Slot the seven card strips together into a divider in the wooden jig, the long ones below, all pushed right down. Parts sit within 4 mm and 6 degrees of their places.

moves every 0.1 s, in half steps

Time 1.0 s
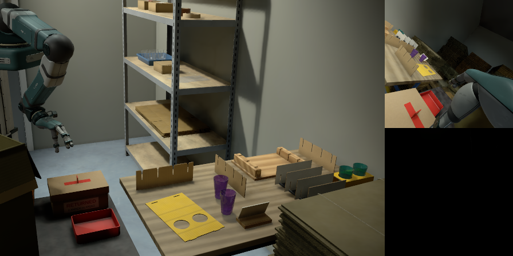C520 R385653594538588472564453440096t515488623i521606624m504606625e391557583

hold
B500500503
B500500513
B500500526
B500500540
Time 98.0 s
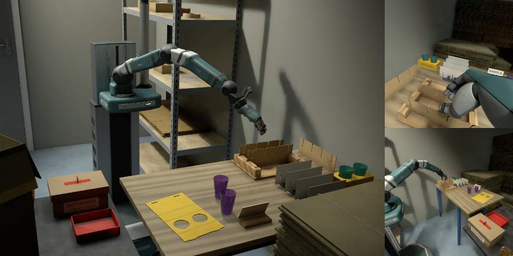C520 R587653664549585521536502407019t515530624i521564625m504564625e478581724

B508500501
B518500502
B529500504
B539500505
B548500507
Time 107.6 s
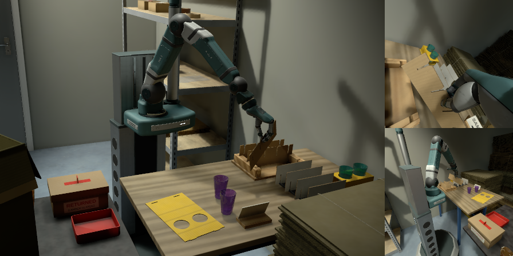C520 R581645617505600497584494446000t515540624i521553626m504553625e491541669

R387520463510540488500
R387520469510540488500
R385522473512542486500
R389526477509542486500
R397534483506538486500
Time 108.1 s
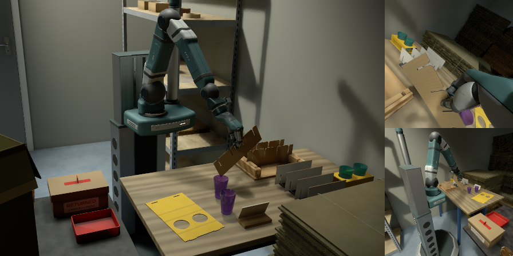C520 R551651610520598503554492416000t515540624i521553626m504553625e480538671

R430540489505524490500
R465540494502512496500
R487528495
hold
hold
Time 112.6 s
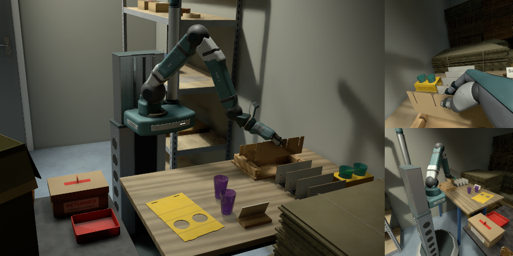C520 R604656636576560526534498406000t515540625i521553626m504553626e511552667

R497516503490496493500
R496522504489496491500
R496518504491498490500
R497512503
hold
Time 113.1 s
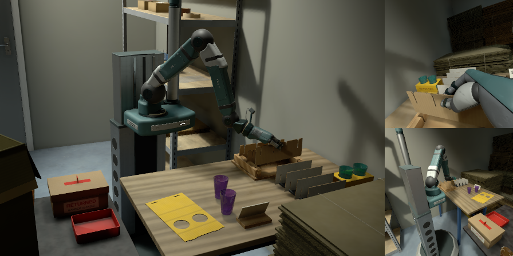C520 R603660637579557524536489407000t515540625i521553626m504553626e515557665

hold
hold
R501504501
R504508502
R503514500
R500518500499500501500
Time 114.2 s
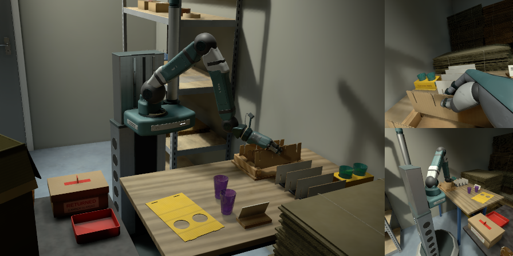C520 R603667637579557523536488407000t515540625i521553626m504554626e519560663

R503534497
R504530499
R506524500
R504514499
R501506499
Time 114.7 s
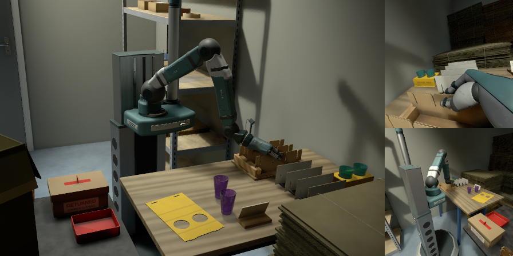C520 R604672636579557523536488407000t516540625i521553626m504553626e523565661

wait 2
Rt500504499i500497499m500499500
Rt499500500i500499500m500499500
Rt500498500i500502500m500502500
Rt500496500i500504500m500504500
Rt500492499i500509499m500510500
Rt499493499m500507499
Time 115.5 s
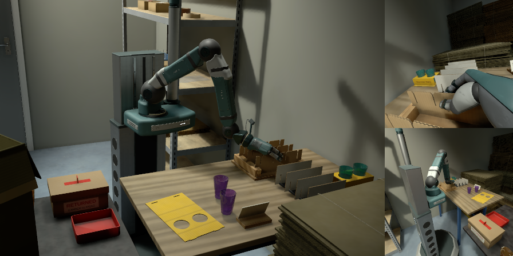C520 R604673636579557523536488407006t516536625i521557626m504558626e523566661

Rt499496499i500505499
Ri500501500
R500486500t500497500i500502500m500503500
R500462500
R507440493500500503500t500498500
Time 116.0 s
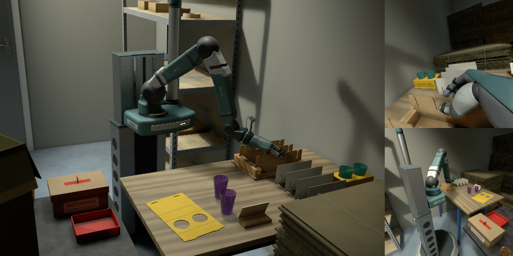C520 R604668636579557523536488407019t515530624i521564625m504564625e521563662

R521430478501500510500
R540440458499500520500
R558460439497498530500
R565482426496496537500
R563492420497494538500
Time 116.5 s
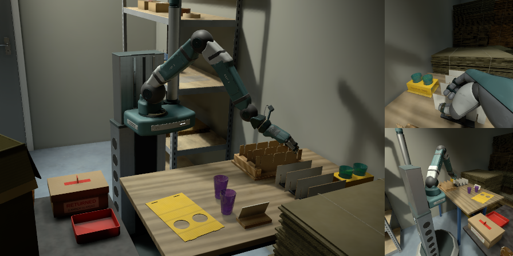C520 R616658623563574524539495408020t515530624i521564626m504565625e515557663

R545504434497494532500
R526518457499496520500
R509524478500498508500
R502516490
hold
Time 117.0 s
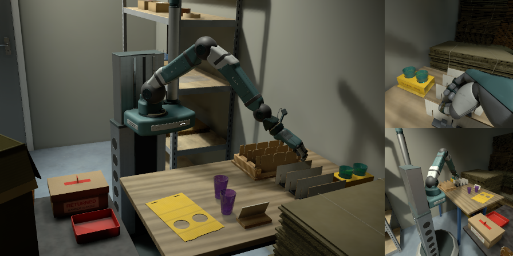C520 R621661615553582524542500409020t515530624i521564626m504565625e519563658

R497502500500500500500
hold
hold
hold
R499520499
R497540500
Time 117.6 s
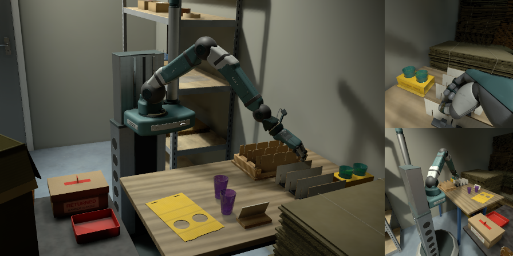C520 R621663615552582524542500409020t515530624i521564626m504565625e520564658

R499550499
R499544499
R499526499
hold
hold
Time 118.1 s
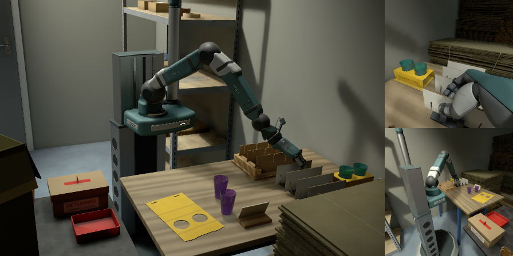C520 R621672615552582524542500409020t515530624i521564626m504565625e523568656

Rt500505500i500494500m500495500
hold
Ri500494500
Rt500504500i500494500m500495500
Rt500503500i500494500m500495500
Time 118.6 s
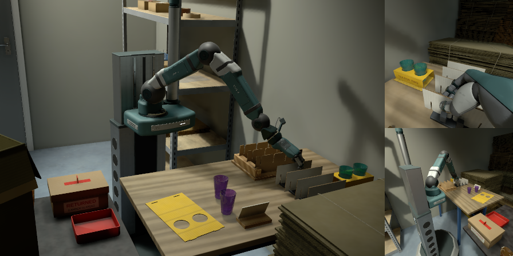C520 R620672615552582524542500409007t515535624i521557626m504559625e523568656

Rt500504500i500494500m500495500
Rt500504500i500494499m500495500
Rt500504500m500495500
Rt500501500i500497499m500500499
Rt500505498i499496498m500500499
Rt501509496i499493497m500499498
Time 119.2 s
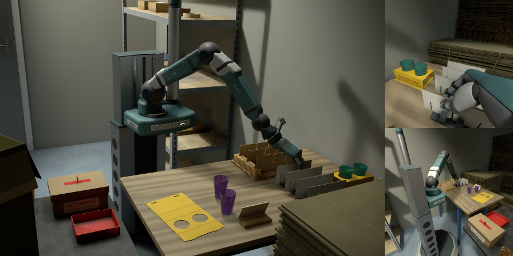C520 R620671615552582524542500409001t515537625i521552626m504554625e523568656

Rt501511496i499493497
R500496500i500492497m500498499
R500480500t501509497
R500462500
R500444500
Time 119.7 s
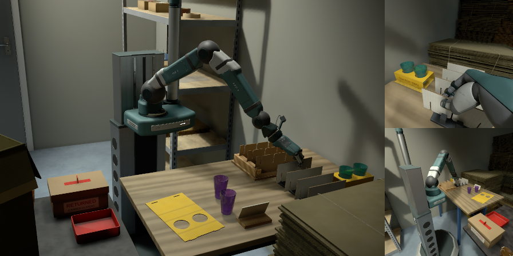C520 R621668615553582524542500409000t516539624i522552625m504553624e522566657

R500438500
R500448500
R500462500
R500480500
hold
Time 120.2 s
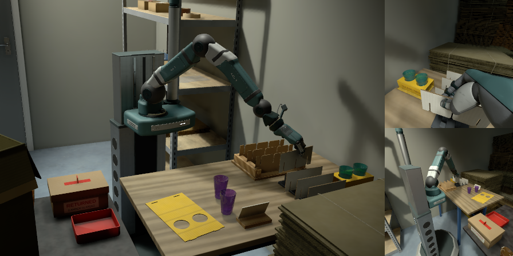C520 R620657615553582524542500409000t516539624i522551625m504554624e517561659

hold
hold
R475494493497498506500t501508497i498494498
R448488485493496510500t500507498
R420496478489494515500
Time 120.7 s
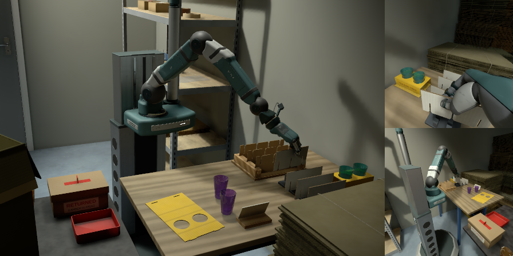C520 R616655613549584523543499410000t515539624i521552626m504554624e514558659

R405514474487492518500t501506498i500495498
R395526475486490521500
R393530476485490522500
R399536482484488521500
R410544485485488519500
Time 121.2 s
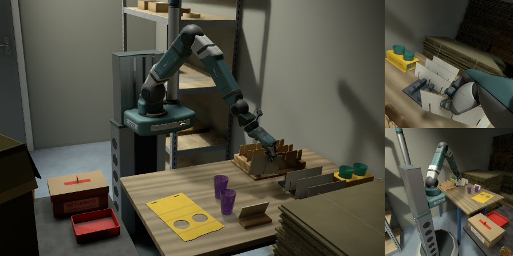C520 R587663607531594513552495415000t515538624i521551625m504554624e505552658

R444548489489490515500
R476544492491488511500
R500530492487480515500
R507514490481470520500
R509504489478464523500t501506499i499496499
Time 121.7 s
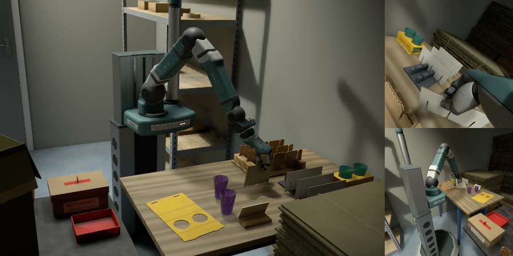C520 R582671605516599505567493426000t515538624i521551625m504554624e506554655

R512502489475462520500
R513504491474460519500
R513504491472460517500
R513506491471462516500
R514506492468462513500
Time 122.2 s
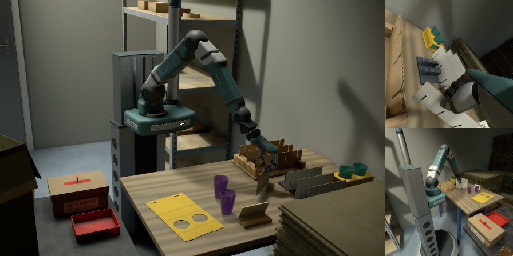C520 R585672601501599483589492456000t515538624i521552626m504554624e509556654

R516506494467462511500
R514506495466462510500
R516508496464464508500
R514508498463466504500
R514508498462468503500
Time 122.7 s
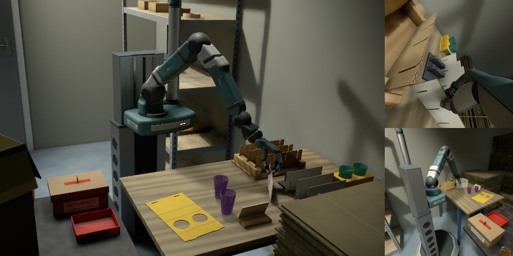C520 R589673599504589454599490490000t516538624i521552626m504554624e512559654

R510510499463472501500
R510510499469478502500
R507508499477484499500
R503506500487492498500
hold
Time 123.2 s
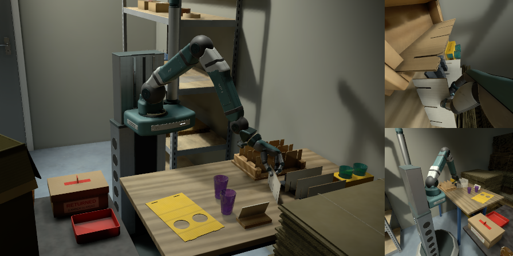C520 R591674598512577437599490507000t515538624i521552626m504554624e515562653

R500502500500500500500
hold
R500496500t501508497i500494497
R500470500t502512495i499491496m500497498
R501438501t502515494i499490496m500496498
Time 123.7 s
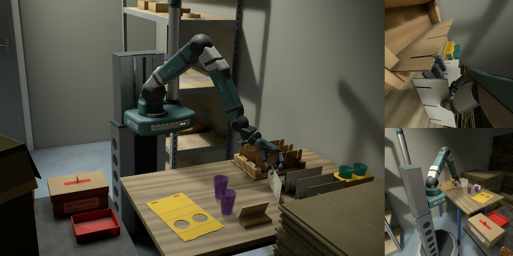C520 R591673598512577437599490507000t515539624i521551625m504554624e514560654

R507408510500498500500i499490496m500495498
R515396525501496501500
R528400545504492502500i499489496
R538414565504488502500
R546436583503484503500
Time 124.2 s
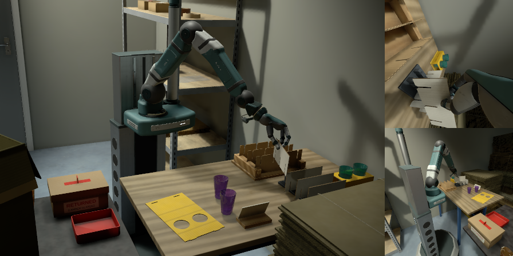C520 R598647609516578440599490513000t515539624i521551626m504553624e504549664

R549456594503482503500
R550472604503480503500
R548484608506480503500
R545492614506480503500
R541498615506480503500
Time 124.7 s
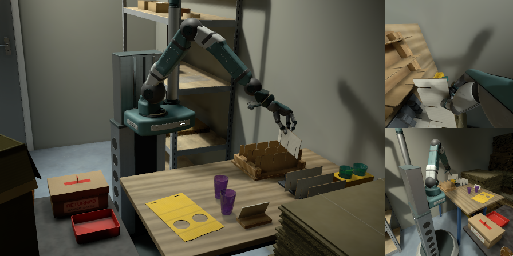C520 R610642635523581446595493530000t515539624i521551626m504553624e504546673

R535500617504480504500
R529502617504480504500
R524506617504480504500
R518512611503482503500
R514522583503486503500
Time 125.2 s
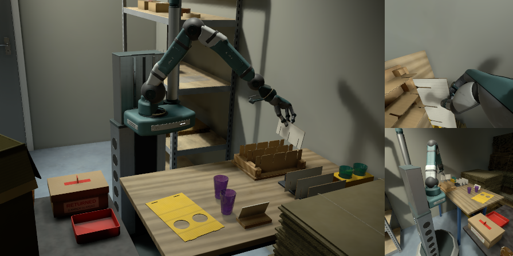C520 R616644664529583453589495545000t515539624i521551626m504553624e506547681

R508528550503492500500
R503522524
hold
hold
hold
R500500500
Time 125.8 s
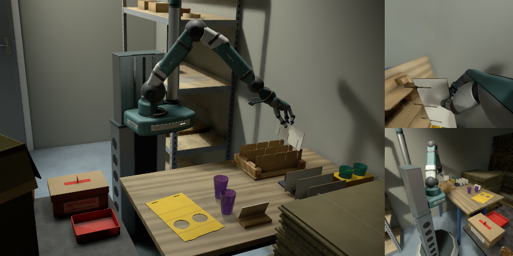C520 R617647668530584454588495547000t515539624i521551626m504553624e509548683

hold
hold
R499498496499500487500
R496496493500502476500
R495500494499502479500
R497508497
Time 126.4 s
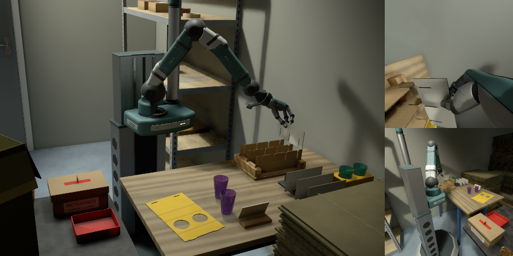C520 R617647667539579453587485546000t515539624i521551626m504553624e508547683

R501514499
R501512499
R500514500
R499520501
R500528500
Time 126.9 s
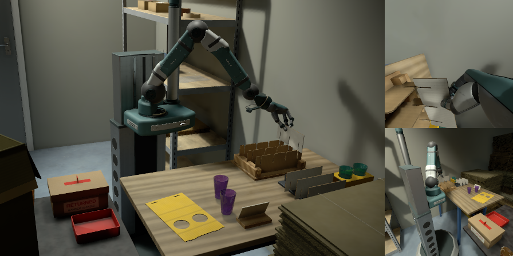C520 R617651667539579453587484546000t515539624i521551626m504553624e510549683

R500532500
R500538500
R501542501
R501540501
R500536503
